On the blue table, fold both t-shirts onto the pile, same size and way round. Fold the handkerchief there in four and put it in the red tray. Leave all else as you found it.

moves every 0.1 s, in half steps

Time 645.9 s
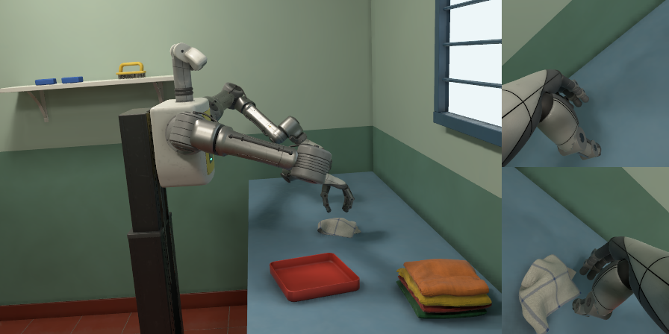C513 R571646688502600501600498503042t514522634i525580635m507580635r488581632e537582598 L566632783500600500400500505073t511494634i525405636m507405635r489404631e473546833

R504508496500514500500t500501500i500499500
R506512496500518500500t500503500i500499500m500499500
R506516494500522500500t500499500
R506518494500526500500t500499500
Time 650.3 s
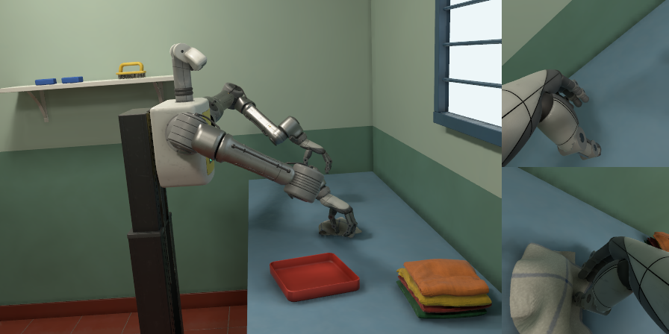C513 R575668687501600500587499450024t516533633i525570635m507576635r488571632e533600615 L566632783500600500400500505073t511494634i525405636m507405635r489404631e473546833

R498500498t500505499r500498500
R498500498t500503500m500498500
Rt499502500
Rt499501500i500499500m500499500r500499500
R498500498t499502500i500498500m500498500r500498500
R498502498t499502500
Rt499502500m500498500
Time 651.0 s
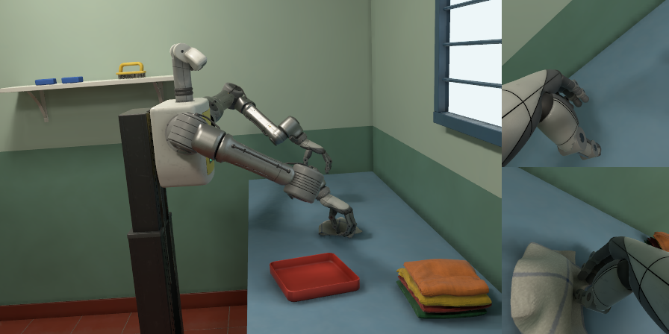C513 R575668687501600500587499450017t516536633i525567634m507572635r489568632e533600615 L565632783500600500400500505073t511494634i525405636m507405635r489404631e473546833

Rt500503500i500498500m500498500r500499500
Rt500503500r500499500
Rt500503499i500498500r500498500 L498498498
Rt500503499i499498500m500498500r500498500
Rt500503499i499498500r500498500
R498500498t499502500
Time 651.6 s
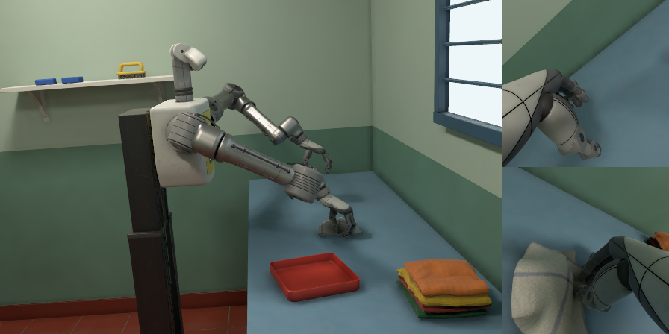C513 R575668687501600500587499450011t517539632i524565635m506569635r489565632e533600615 L565632783500600500400500505073t511494634i525405636m507405635r489404631e473546833

Rt499502500i500498500
Rt499502500m500499500r500499500
Rt499502500
Rt500503499i500497499m500498499r500498500
Rt500504499m500498500
Rt500504499i500497499
Rt499503499
R498498500t499502500i500498500m500499500r500499500
Rt499502500
Rt499502500i500498500m500499500
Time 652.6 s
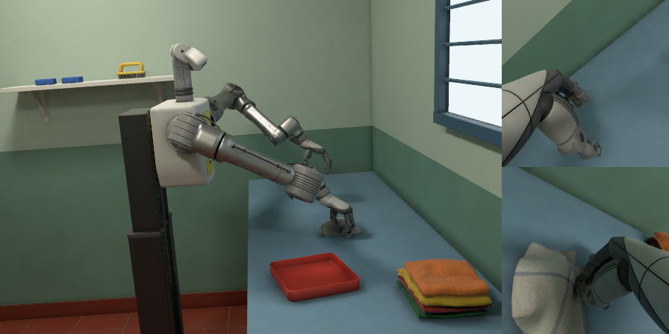C513 R575668687502600499587498450004t518543632i524562634m507566635r489562632e533600615 L565632783500600500400500505073t511494634i525405636m507405635r489404631e473546833

R498498498t499503499i500497499m500498499r500499500
R498496498t500503499r500498500
Rt500503499
Rt499502499m500499500
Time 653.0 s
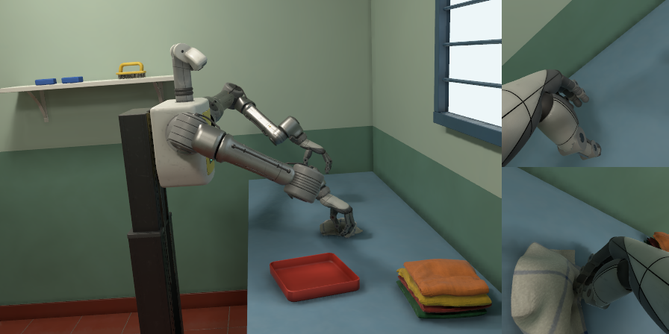C513 R575668687501600499587498450002t518545632i525560634m506564634r489560631e533600615 L565632783500600500400500505073t511494634i525405636m507405635r489404631e473546833

Rt499502500
Rt499502500
Rt499502500
Rt499503499i499498500m500499500
Rt500503499i499497500m500498500r500499500
R498496498t500504499
R498492498t500505499i500496499m500498500
R498486496t500505499i500496499r500499500
R498482496t500506498i500495499m500498500r500499500
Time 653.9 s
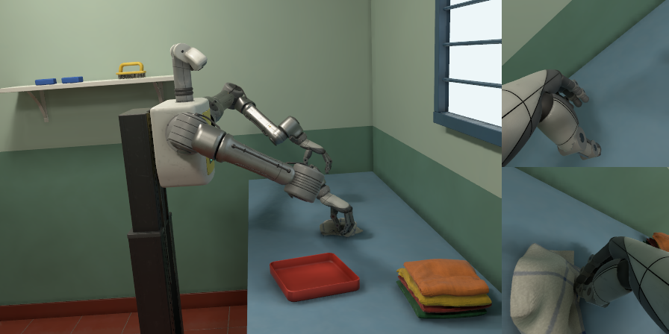C513 R575667687502600500587498450001t518545633i525560635m507563635r489559631e533599614 L566632783500600500400500505073t511494634i525405636m507405635r489404631e473546833

R498478496t500506498r500498500
R498476494t500506498m500497499
R498474494t500507498i499495498
R498474494t500507498i499494498r500499500
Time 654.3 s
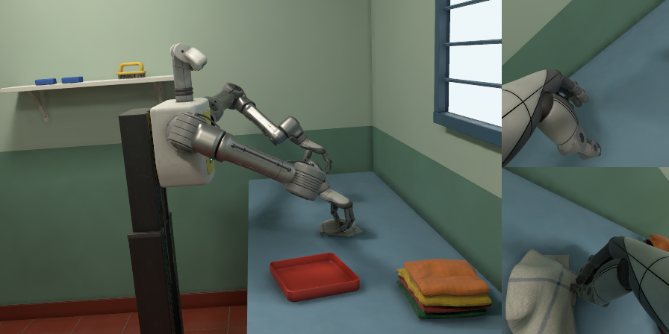C513 R575662686502600500587498450000t518544633i525560635m507562635r489557631e534598613 L565632783500600500400500505073t511494634i525405636m507405635r489404631e473546833

R498472496t500507497
R498472494t500507497m500497499e508482498
R498474496t500507497
R498478496t500508498
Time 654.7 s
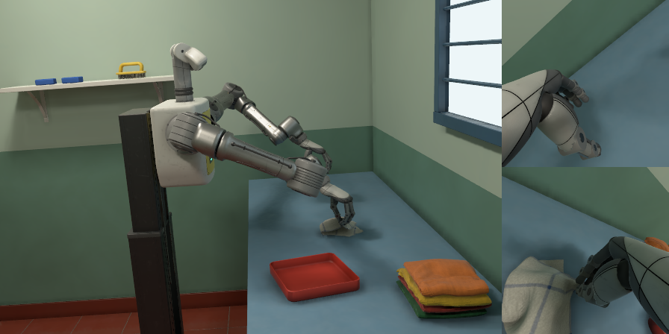C513 R575657686502600500587498450000t518544633i525559635m507562635r489556632e535595612 L566632783500600500400500505073t511494634i525405636m507405635r489404631e473546833

R498484496t500508498
R498488496t500508497
Rt500508497r500499500
R498496498t500508497
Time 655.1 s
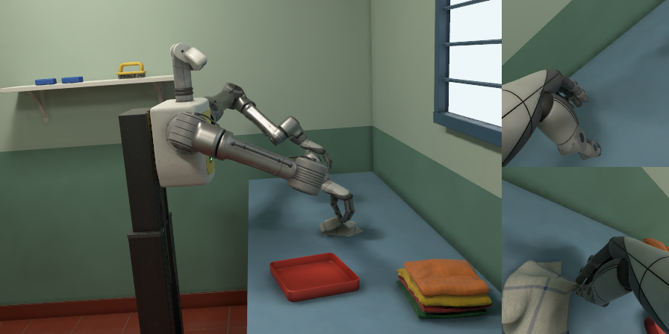C513 R575654685502600500587498450000t518544633i525559635m507562635r489556632e536594611 L565632783500600500400500505073t511494634i525405636m507405635r489404631e473546833

Rt500508497
Rt500508497
Rt500508497
R498492498500498500500t500508497
R500484498500496500500t500508497
R500472498500492500500t500508497
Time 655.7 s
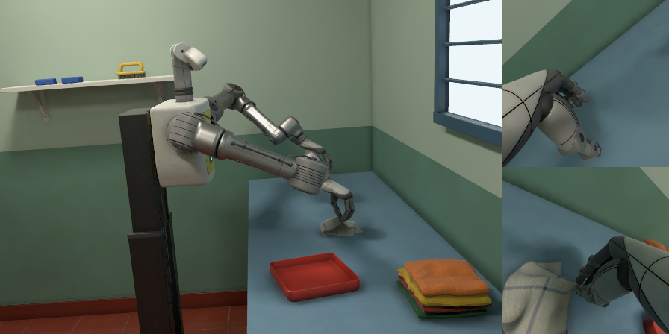C513 R575653685501600499587498451000t518544633i525559635m507562635r489555632e536593611 L566632783500600500400500505073t511494634i525405636m507405635r489404631e473546833

R502464498500488500500t500508497
R504454498500486500500t500508497
R504450498500486502500t500508497e511462487
R506446498502484502500t500508497e511460485
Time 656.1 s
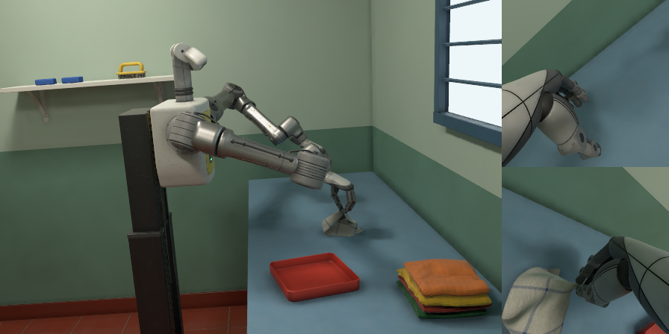C513 R576644685501600499592499460000t518544633i525559635m507562635r489555631e538587608 L566632783500600500400500505073t511494634i525405636m507405635r489404631e473546833

R506446498502484500500t500508497e509464485
R506448500500482500500t500508497e509464487
R508448500500482502500t500508497e509462488
R508448500500484502500t500508497e507464488
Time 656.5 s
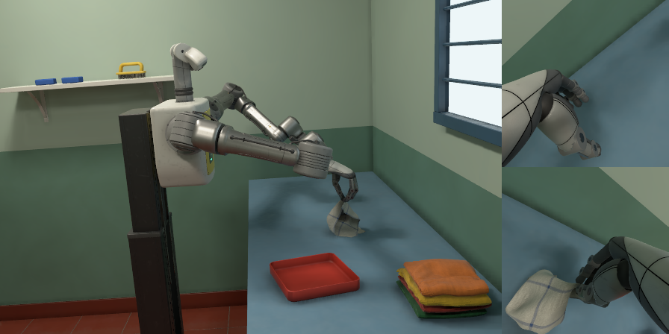C513 R578633686500600500596500472000t518544633i525559635m507562635r489555631e540579604 L565632783500600500400500505073t511494634i525405636m507405635r489404631e473546833

R508448498500484500500t500508497e505466488
R508448500500484500500t500508497e505466490
R508450504502486500500t500508497e504470492
R510450509502486500500t500508497e506468498
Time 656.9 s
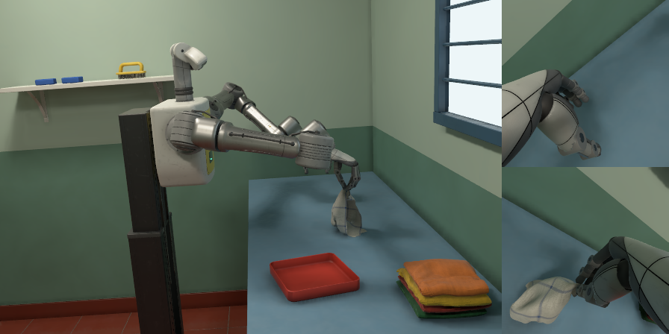C513 R580623686500600500599500483000t518544633i525559635m507562635r489555631e541572602 L565632783500600500400500505073t511494634i525405636m507405635r489404631e473546833

R509452513500486500500t500508497
R511452517500486500500t500508497
R511452521500486500500t500508497
R511452523500486500500t500508497
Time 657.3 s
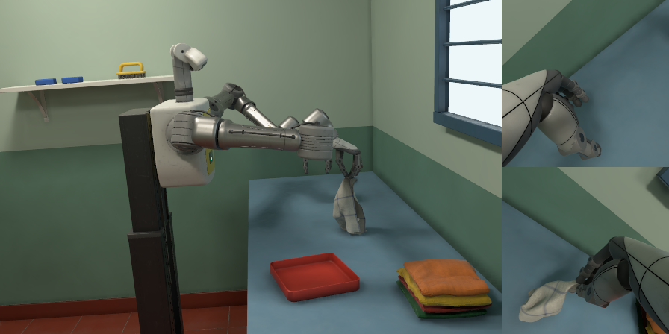C513 R583613690500600500600500493000t518544633i525559635m507562635r489555631e542565603 L566632783500600500400500505073t511494634i525405636m507405635r489404631e473546833

R511452525500486500500t500508498
R511454525502486500500t500508498
R511454525502486498500t500508497
R511452523500486498500t500508497e505470518
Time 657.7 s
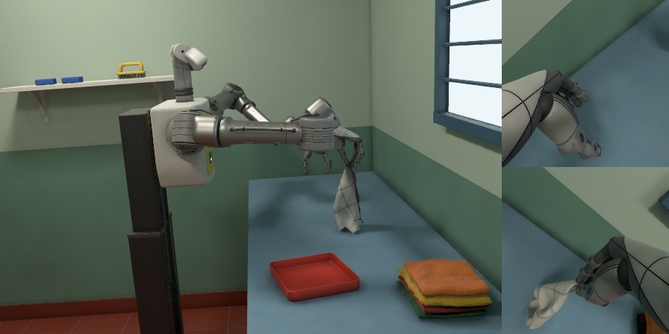C513 R585603696500600500600500504000t518544633i525560635m507562635r489555631e543560606 L566632783500600500400500505073t511494634i525405636m507405635r489404631e473546833

R511452521500486498500t500508497e505466516
R509454523502486500500t500508497
R509456523502486500500t500508497
R509452523500486500500t500508497
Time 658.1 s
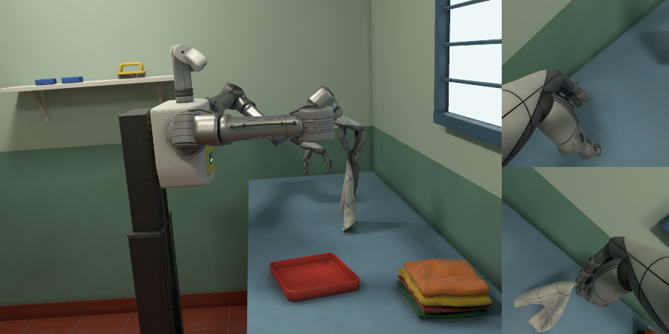C513 R588594701500600500599500514000t518544633i525559635m507562635r489555631e544553609 L566632784500600500400500505073t511494634i525405636m507405635r489404631e473546833

R507454522500486500500t500508497
R507458522502488498500t500508497
R505464520500490498500t500508497
R503470516500492500500t500508497
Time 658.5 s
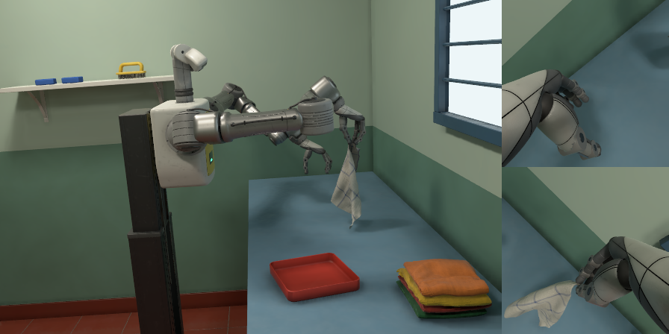C513 R590586707500600500597500523000t518544633i525559635m507562635r489555631e544548613 L565632783500600500400500505073t511494634i525405636m507405635r489404631e473546833

R501478510502494500500t500508497
R500488504t500508497
Rt500508497
Rt500508497
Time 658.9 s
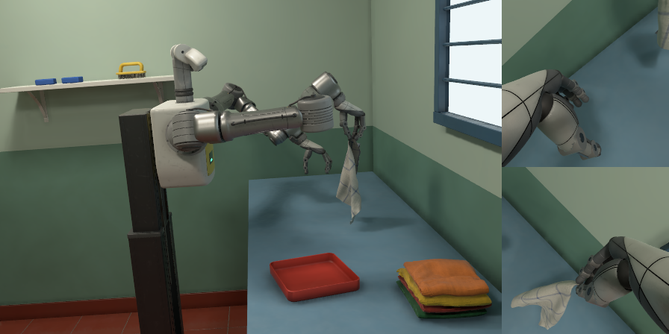C513 R591583708500600501597500526000t518544633i525559635m507562635r489555631e544547615 L566632783500600500400500505073t511494634i525405636m507405635r489404631e473546833

Rt500508497
Rt500508497
Rt500508497
Rt500508497
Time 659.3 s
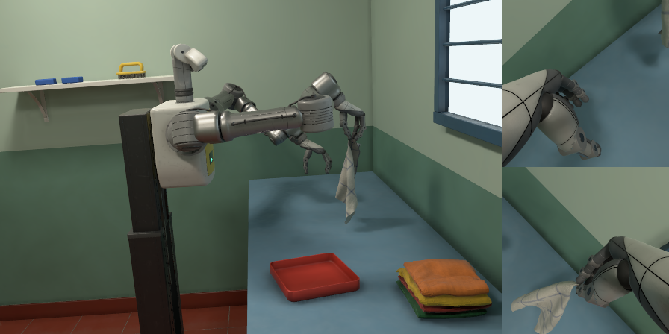C513 R591583708500600501597500526000t518544633i525559635m507562635r489555631e544547615 L566632783500600500400500505073t511494634i525405636m507405635r489404631e473546833

Rt500508497
Rt500508497
Rt500508497
Rt500508497
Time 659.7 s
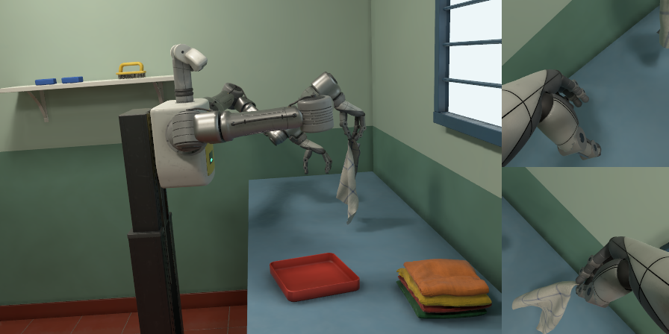C513 R591583708500600501597500526000t518544633i525559635m507562635r489555631e544547615 L566632783500600500400500505073t511494634i525405636m507405635r489404631e473546833

Rt500508497
Rt500508497
Rt500508497
Rt500508497
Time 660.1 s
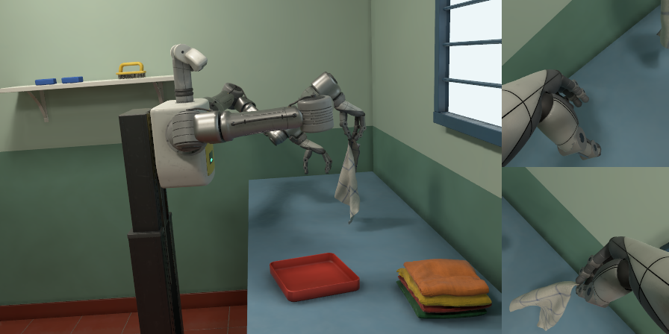C513 R591583708500600501597500526000t518544633i525559635m507562635r489555631e544547615 L566632783500600500400500505073t511494634i525405636m507405635r489404631e473546833

Rt500508497i499494498
Rt500508497
Rt500508497
Rt500509497
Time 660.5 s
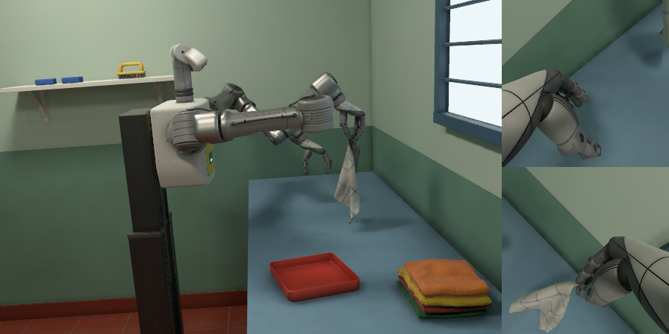C513 R591583708500600501597500526000t518544633i525559635m507562635r489555631e544547615 L566632783500600500400500505073t511494634i525405636m507405635r489404631e473546833

Rt500509497
Rt500509497
Rt500509497
Rt500509497
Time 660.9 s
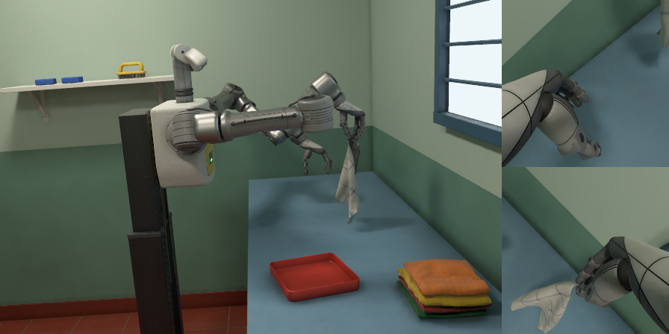C513 R591583708500600501597500526000t518544633i525559635m507562635r489555631e544547615 L566632783500600500400500505073t511494634i525405636m507405635r489404631e473546833

Rt500509497
Rt500509497
Rt500508497
Rt500508497
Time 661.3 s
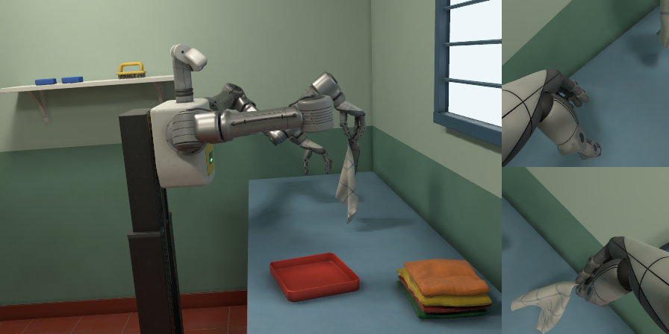C513 R591583708500600501597500526000t518544633i525559635m507562635r489555631e544547615 L566632783500600500400500505073t511494634i525405636m507405635r489404631e473546833

Rt500508497
Rt500509497
Rt500509497
Rt500509497
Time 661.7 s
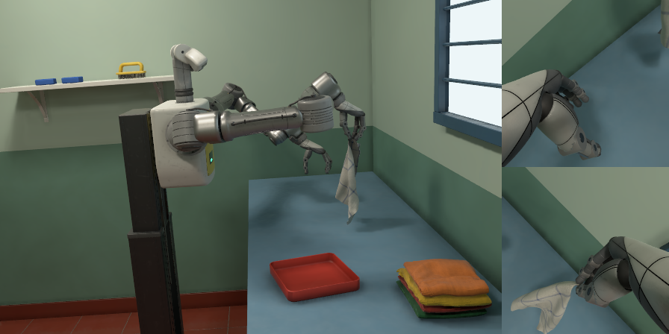C513 R591583708500600501597500526000t518544633i525559635m507562635r489555631e544547615 L566632783500600500400500505073t511494634i525405636m507405635r489404631e473546833

Rt500508497
Rt500508497
Rt500508497
Rt500509497
Rt500509497
Rt500509497
Rt500508497
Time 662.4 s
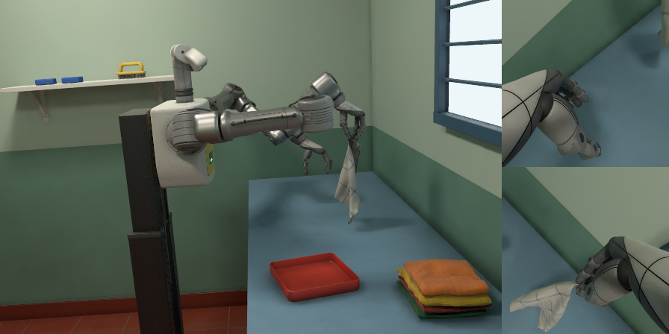C513 R591583708500600501597500526000t518544633i525559635m507562635r489555631e544547615 L566632783500600500400500505073t511494634i525405636m507405635r489404631e473546833

R500496498t500508497
R508494496t500508497
R518492495500500498500t500509497
R528490494500500494500t500509497
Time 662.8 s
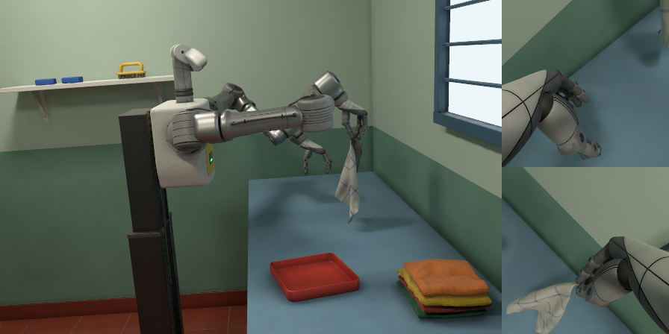C513 R594582708501600500597499526000t518544633i525559635m507562635r489555631e544547615 L565632783500600500400500505073t511494634i525405636m507405635r489404631e473546833

R538490494500500492500t500508497e501496510
R547492493500500492500t500508497e501494512
R553492491502500492500t500508497
R555494489502500492500t500509497
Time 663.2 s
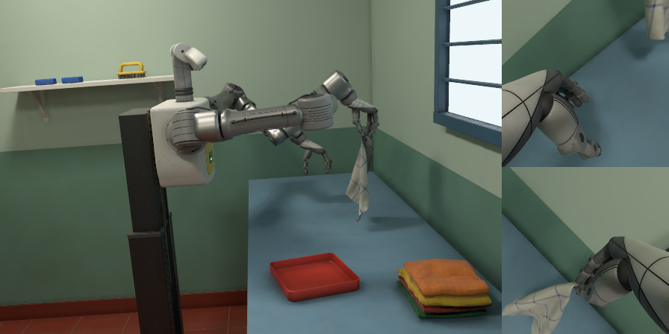C513 R605581707506600501596494526000t518544633i525559635m507562635r489555631e544546616 L565632783500600500400500505073t511494634i525405636m507405635r489404631e473546833

R557496487502500492500t500509497
R557500487503500490500t500508497
R559502485503500490500t500508497
R561506486503502490500t500508497
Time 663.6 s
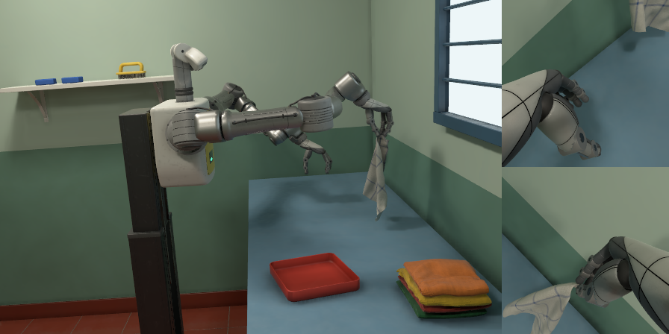C513 R618581705511599502596488526000t518544633i525559635m507562635r489555631e544547619 L566632783500600500400500505073t511494634i525405636m507405635r489404631e473546833

R559514485503502490500t500508497
R541520486502502492500t500508497e501514512
R515526489502504494500t500508497
R488532491500504494500t500509497
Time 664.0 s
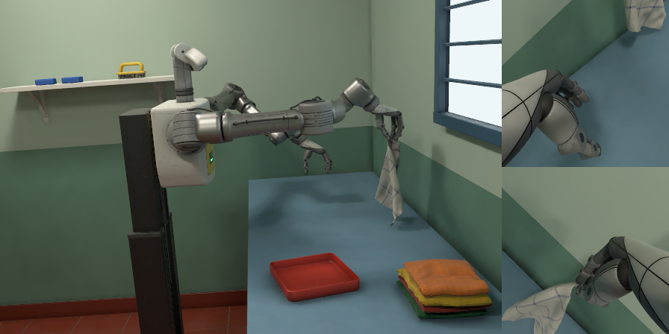C513 R626586703516599503596484523000t518544633i525559635m507562635r489555631e544550620 L566632784500600500400500505073t511494634i525405636m507405635r489404631e473546833

R468542496500504496500t500509497
R456548497500504498500t500508497
R452550495500504500500t500508497
R454546495t500508497
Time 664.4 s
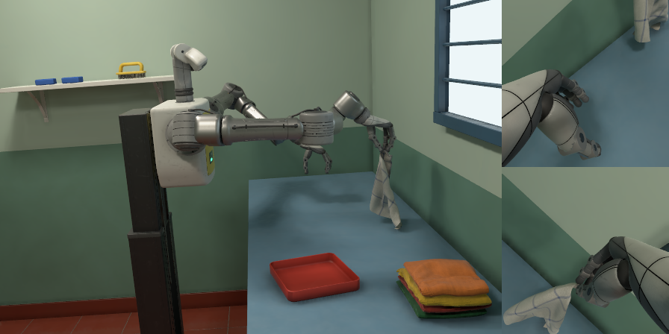C513 R617596703518598503596482521000t518544633i525559635m507562635r489555631e544557615 L565632783500600500400500505073t511494634i525405636m507405635r489404631e473546833

R454542497500502502500t500508497
R454540497t500508497
R454538497500502500500t500509497e497524490
R454540495t500509497e497522490
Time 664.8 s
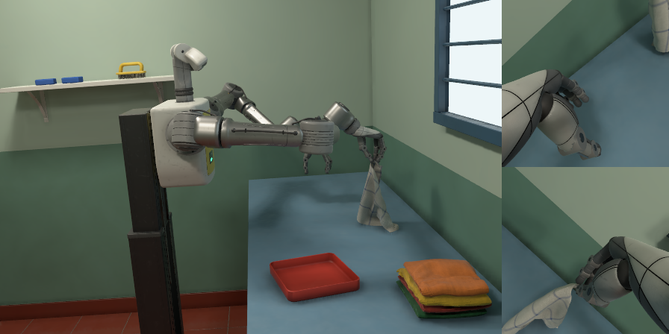C513 R608605702518598503596482519000t518544633i525559635m507562635r489555631e543564611 L566632783500600500400500505073t511494634i525405636m507405635r489404631e473546833

R454538495500502500500t500508497
R452540495500502502500t500508497
R458534498500502502500t500508497
R474520498t500509497
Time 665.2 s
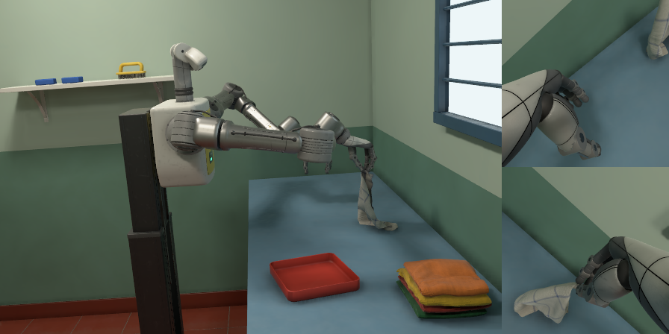C513 R599613702517598502597483518000t518544633i525559635m507562635r489555631e542569609 L565632783500600500400500505073t511494634i525405636m507405635r489404631e473546833

Rt500509497
R498498498t500508497
Rt500508497
Rt500508497
Rt500509497
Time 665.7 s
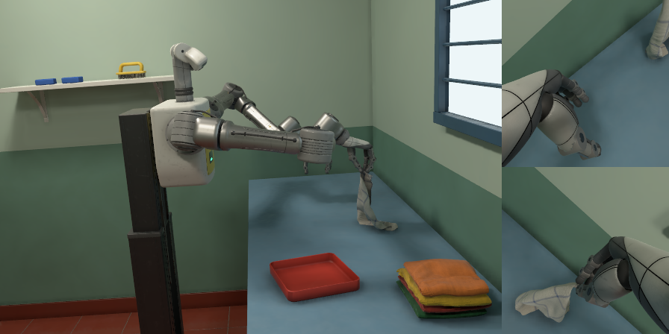C513 R599613702517599502597483518000t518544633i525559635m507562635r489555631e542570609 L566632783500600500400500505073t511494634i525405636m507405635r489404631e473546833

R498496498t500509497
Rt500508497
Rt500508497
Rt500508497
Rt500509497
Rt500509497
R486508497502502500500t500508497
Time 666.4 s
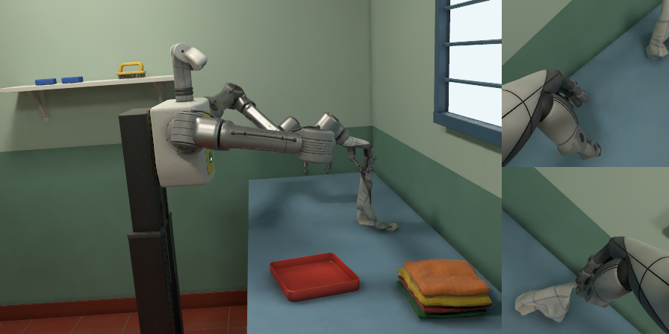C513 R599613702517599502597483518000t518544633i525559635m507562635r489555631e542570609 L566632783500600500400500505073t511494634i525405636m507405635r489404631e473546833

R468524498t500508497
R456538497502502498500t500508497
R452540497500502498500t500508497e494530500
R454540497500502500500t500509497e494526500
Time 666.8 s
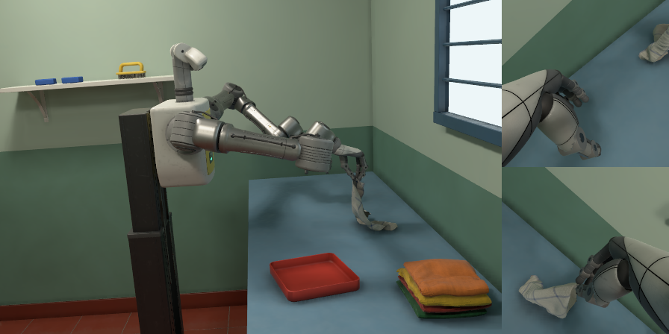C513 R590621702518598503597482516000t518544633i525559635m507562635r489555631e541576607 L565632783500600500400500505073t511494634i525405636m507405635r489404631e473546833

R454540497t500509497e492530498
R454542497500502502500t500508497e492532500
R454540497500502500500t500508497e492530502
R454540497500502500500t500508497
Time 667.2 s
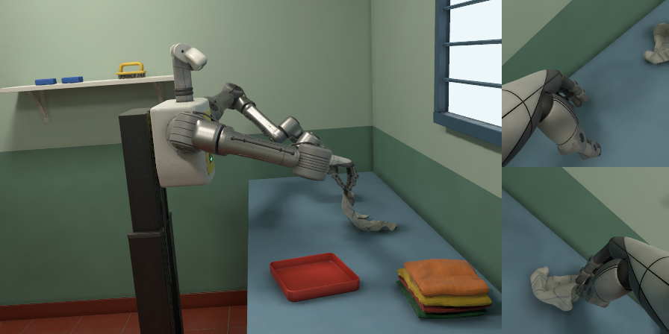C513 R581630701518598503597482515000t518544633i525559635m507562635r489555631e539582606 L566632783500600500400500505073t511494634i525405636m507405635r489404631e473546833

R454540497500502500500t500508497
R454540499t500509497
R456540497500502500500t500509497
R454540497500502502500t500508497
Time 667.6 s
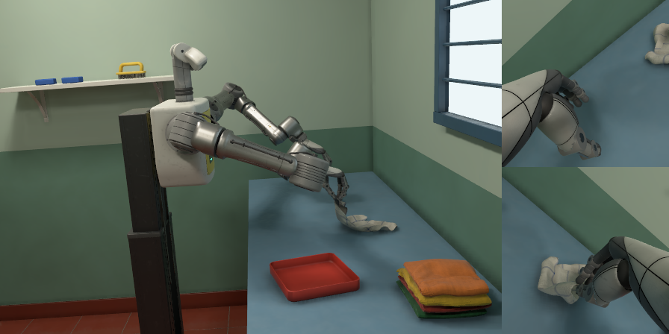C513 R572639701518598503597482514000t518544633i525559635m507562635r489555631e536590606 L565632783500600500400500505073t511494634i525405636m507405635r489404631e473546833

R454538497500502502500t500508497e490528505
R454538497500502502500t500508497e490526507
R454538497500504504500t500509497e488530507
R454540497t500509497e488530507
